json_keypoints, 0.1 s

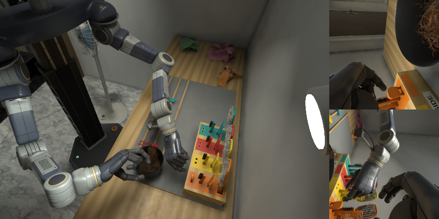R 625 -97 252, 72 51 -47, -37 86 35, 34, tips 15 22 124, 23 71 125, 6 71 125, -10 41 66, -21 39 60. L 694 58 138, 70 27 -66, -39 92 -3, 22, tips 15 -22 124, 15 -73 126, 7 -44 66, -10 -41 58, -22 -41 53. Base. Camera 815 -242 850, -40 49 -78, 75 66 4
{"right": {"points": [538.5, -157.7, 308.6, 635.2, -120.1, 242.4, 614.9, -73.5, 261.5], "thumb": [15.0, 22.0, 124.1], "index": [23.2, 71.3, 124.9], "middle": [6.3, 71.2, 125.0], "ring": [-9.8, 40.6, 66.0], "little": [-21.4, 39.1, 59.6]}, "left": {"points": [610.2, 25.3, 217.5, 685.8, 77.3, 137.4, 701.9, 39.0, 138.5], "thumb": [14.7, -21.6, 124.4], "index": [14.5, -72.8, 125.5], "middle": [6.5, -43.6, 66.2], "ring": [-10.0, -40.7, 58.3], "little": [-22.3, -40.5, 52.5]}, "base": [0.0, 0.0, 0.000]}

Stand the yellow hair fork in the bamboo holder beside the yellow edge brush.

{"right": {"points": [538.7, -157.1, 308.7, 635.3, -119.6, 242.4, 615.0, -73.0, 261.4], "thumb": [14.9, 22.2, 123.9], "middle": [6.3, 71.2, 125.1], "ring": [-9.9, 40.8, 65.4], "little": [-21.2, 39.3, 60.1]}, "left": {"points": [584.0, 67.2, 238.3, 641.0, 112.5, 140.5, 657.5, 72.8, 141.2], "thumb": [14.8, -20.4, 124.4], "index": [14.5, -73.4, 125.5], "middle": [6.5, -43.6, 72.2], "ring": [-10.0, -40.7, 64.2], "little": [-21.3, -40.5, 56.5]}, "base": [0.0, -0.1, 0.000]}
